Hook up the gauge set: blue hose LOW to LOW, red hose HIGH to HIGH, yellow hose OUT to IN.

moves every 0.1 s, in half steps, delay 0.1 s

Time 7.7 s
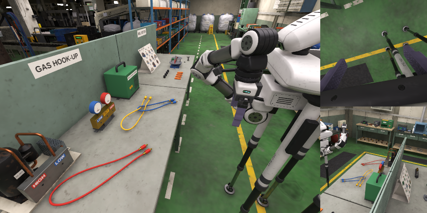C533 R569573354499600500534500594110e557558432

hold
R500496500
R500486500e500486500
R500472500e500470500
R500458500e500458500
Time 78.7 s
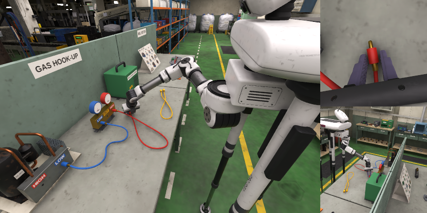C533 R447653468475586544587500550024e543562449

hold
hold
hold
R498476501498498501500
R496448499498496501500
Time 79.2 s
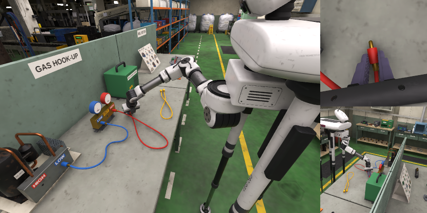C533 R447652468475587543586500550018e543562449

R493422492500494500500
R492408481500490500500
R488406462500486500500e515452489
R484416442500482500500e516480497
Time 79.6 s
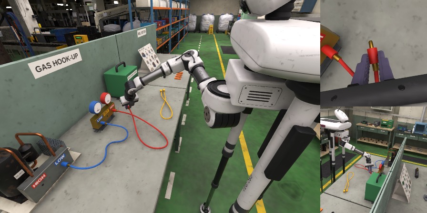C533 R446635465472586542583500555018e545553447

R480436420500478500500e506490498
R477456407499478498500e494504500
R474474397499478498500e482516501
R474488395498478501500e475512499
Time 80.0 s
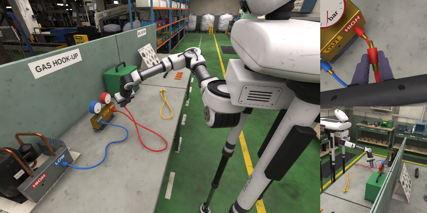C533 R442623448466587537574499568018e547549447

R475496393498480501500e465502494
R477500392500482500500
R475502393500482500500
R475504393498482501500
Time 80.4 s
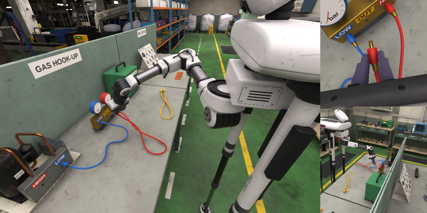C533 R436622425461586532563500578018e540551445

R475506393497482499500
R476506394497484499500
R476508394500484500500
R477508392500484500500
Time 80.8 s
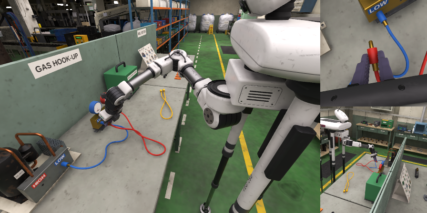C533 R430624399457587526551500586018e524551440

R477508392498484501500
R476510394498486501500
R476510396500486500500e431516459
R478510400500486500500
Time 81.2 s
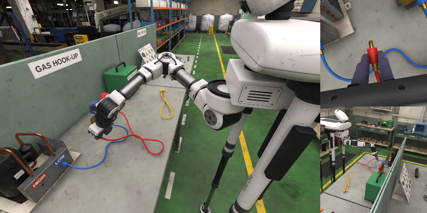C533 R425626377454587520541500591018e509553432

R480510414498488501500
R484508434498492501500
R493504463500496500500
R498500488500498500500
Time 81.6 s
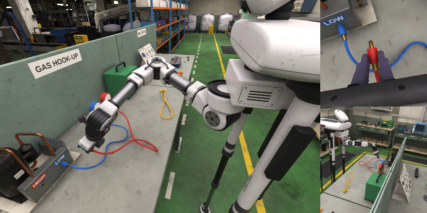C533 R422627363453587517535500594018e500555425

hold
hold
R494502479500498500500
R488504455
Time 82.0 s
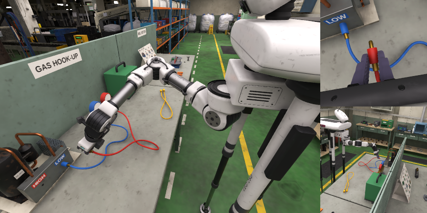C533 R422627362453587517534500594018e500555425

R481506433500496500500
R475508420500496500500
R468512411500496500500
R464516411500494500500
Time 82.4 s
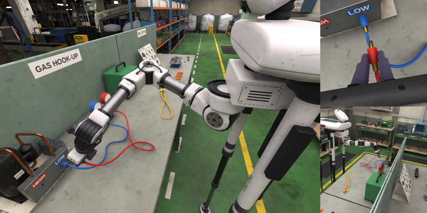C533 R417629347452587516531500595018e491556416

R459520414498494501500
R456524419498494501500
R452534431
R448538447500498500500
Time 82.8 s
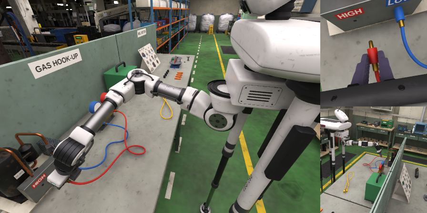C533 R408633329452587513527500596018e480561400

R455536468
R466528485498498501500
R482516495
hold
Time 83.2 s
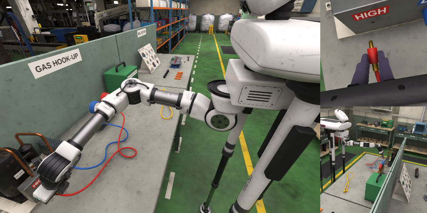C533 R399640323452587513526500597018e475567390

hold
hold
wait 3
R495498510
R492496521500500500500
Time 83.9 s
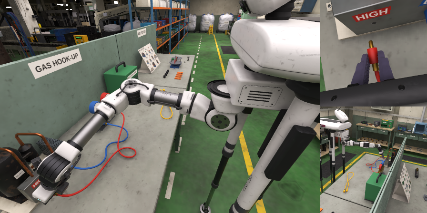C533 R399640324452587512525500597018e475568390

R486494523
R483496518
R481498512
R481500508
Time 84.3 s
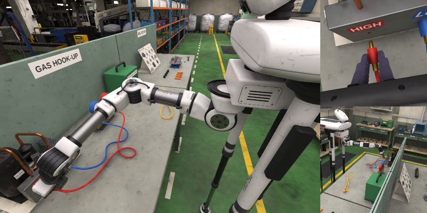C533 R396640328452587513525500597018e476567391

R482500503
R484500503
R487500504
R487500504
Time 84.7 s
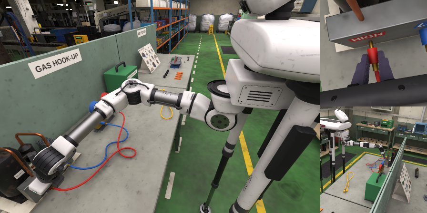C533 R392640329452587512525500597018e475568390

R490500503
hold
R494498502501500502500
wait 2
R490500503
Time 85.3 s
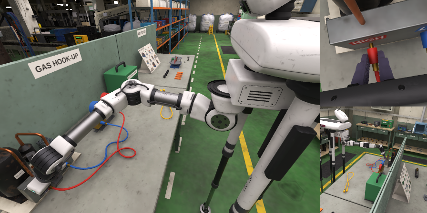C533 R391640329453587512525500597018e475569390

R485500505
R483500505
R483500505
R481500506
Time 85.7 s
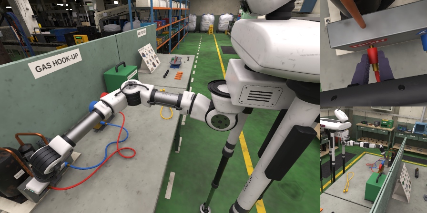C533 R390640329453587512525500597018e475569389

R479500506
R477500507
R479500506
hold
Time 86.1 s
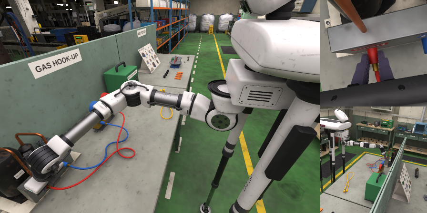C533 R389640329453588512525500597018e474569388

hold
R494498502
R504498501e504502511
R506498500
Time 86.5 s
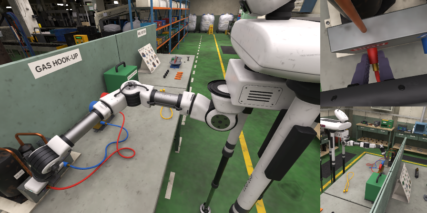C533 R389640329453587512525500597018e474569389

hold
hold
R502498499
hold
hold
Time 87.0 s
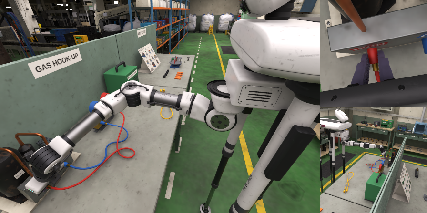C533 R389640329452587512524500597018e475570390

hold
R500500500
hold
hold
hold
R500500500500500500512
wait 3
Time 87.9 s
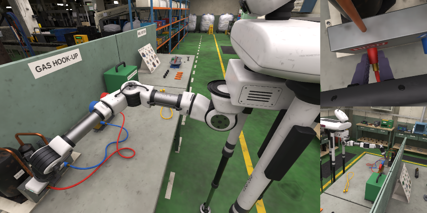C533 R389640329452587512524500597018e475570389

hold
hold
R506496500
R523480501500502500500
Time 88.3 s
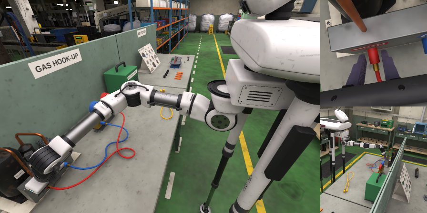C533 R389640329452587512524500597030e475570389

R543462510500504500500
R561454529500510500500
R572456549500514500500
R573464566500518500500
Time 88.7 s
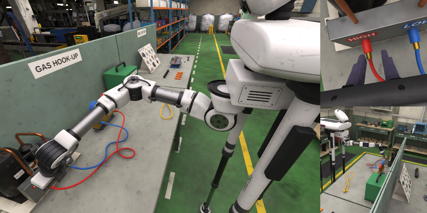C533 R397633332452587514528500596030e478564395

R570472579499520498500
R568478586499522498500
R565482589499524498500
R562488592500524500500
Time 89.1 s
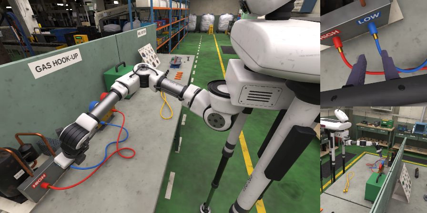C533 R412627348454587520541500591030e487556410

R561490594502524499500e557484562
R561492594501524497500
R559494595499524498500
R557496596500524500500
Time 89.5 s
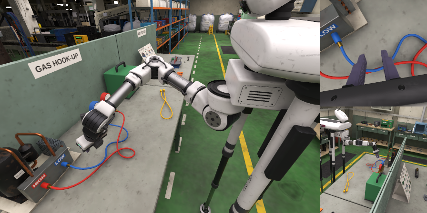C533 R426624367459587528556500583030e499552423

R555496596500524500500
R555498596500524500500
R555498596499524498500
R555500596501524497500e575496540
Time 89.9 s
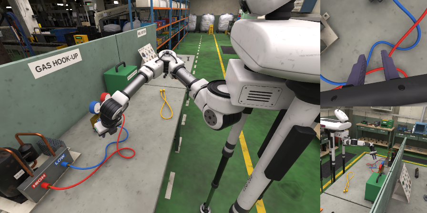C533 R438624388464587535570501572030e515549434

R553500597502524499500e577506539
R555502596500524500500e580530542
R555502596500524500500e583532539
R554504594500522500500
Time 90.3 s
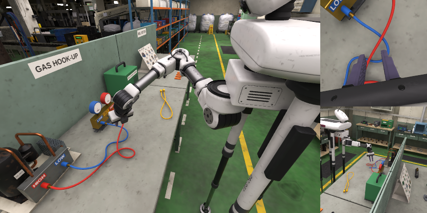C533 R451624411472587541583500556030e537552445

R554504594502524499500
R557504596502524499500
R557506596500524500500
R554508594500524500500
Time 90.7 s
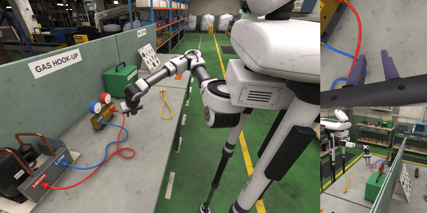C533 R461625429478587545590500543030e549552448

R554510594500522500500
R556512594499522498500e566510503
R557514591500524500500
R556518587502522499500
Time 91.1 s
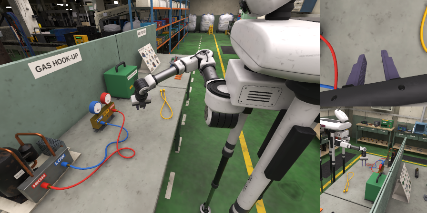C533 R473627449486587548596500528030e565553449

R553520582502520499500
R543518566500516500500
R532514549500512500500
R516508524
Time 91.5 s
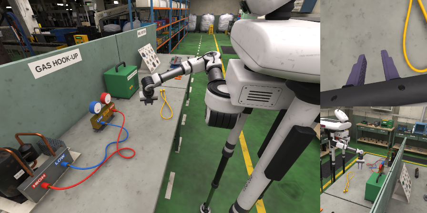C533 R484630466493587549599500513030e574555448

hold
R500500500
R500500500500502500500
hold
hold
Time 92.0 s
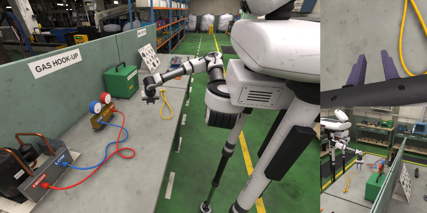C533 R486632469495587550599500510030e576555448

hold
B500497500
B500492500
B500486500
B500481500
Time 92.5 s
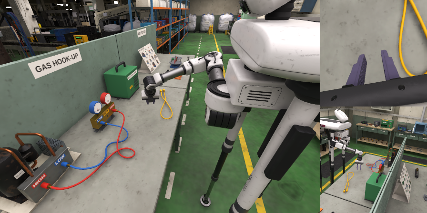C533 R486631470495587550600500510030e576555449

B500477500
B500473500
B499468500
B499465500
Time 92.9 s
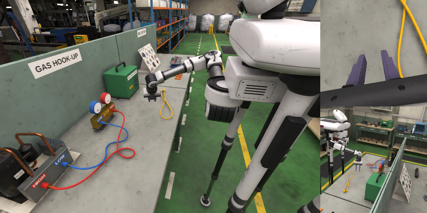C533 R489631480495587550600500510030e578555458

B500462500
B500460500
B500458500
B499457500
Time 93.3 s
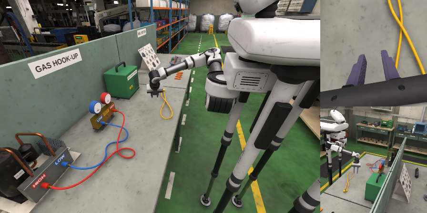C533 R493631495495587550600500510030e582555474

B499456500
B499457500
B500458500
B500460500
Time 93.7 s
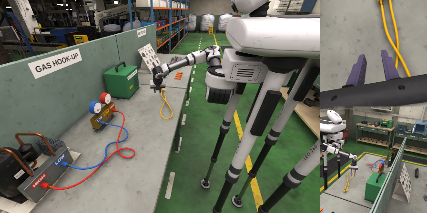C533 R499632515495587549600500510030e589555496

B500462500
B500465500
B500468500
B499472500
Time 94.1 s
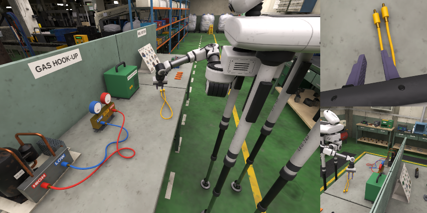C533 R502632529495587549600500510030e592555508

B499477500
B500482500
B500487500
B500492500
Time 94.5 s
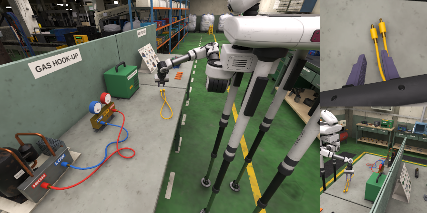C533 R505632539495587549600500510030e594555518

hold
hold
hold
hold
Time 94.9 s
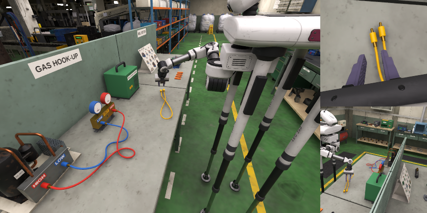C533 R505631541495587550600500510030e595555520

hold
R499504517500500500496
R497510537
R496522554500498500500
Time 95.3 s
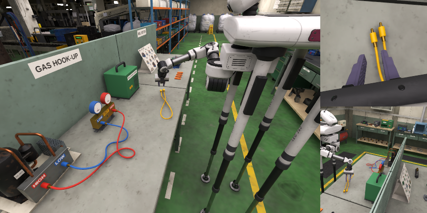C533 R505632542495587550600500510030e595556520

R495532558
R498550547
R497564530
R498566513
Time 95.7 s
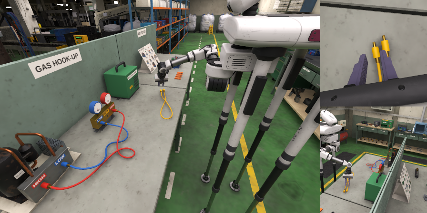C533 R504639553495587549599500510026e594560521

R499556503
R502542499
R499530498
R500516500
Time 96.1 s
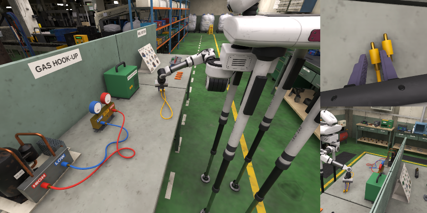C533 R504651555495587549599500510026e592567522

hold
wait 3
R500500500500500500474
hold
hold
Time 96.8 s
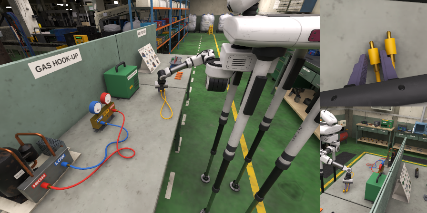C533 R504653555495587550599500510026e591568522

hold
hold
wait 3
R496474499500494500500
R490448495500490500500e513476496
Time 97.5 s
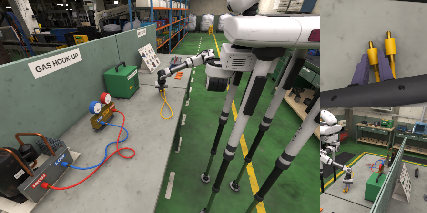C533 R504653555495587550599500510018e591568522

R481424479500482500500
R473418460500476500500
R462426438500470500500
R454444420500468500500
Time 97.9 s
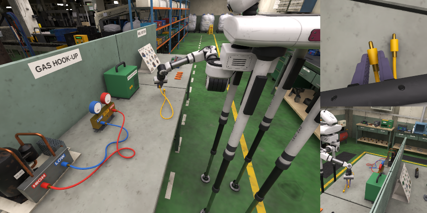C533 R499636549487586548597500526018e593558521

R450466407500468500500
R448480401500470500500
R448488399498472501500
R448492399498474501500e455500503
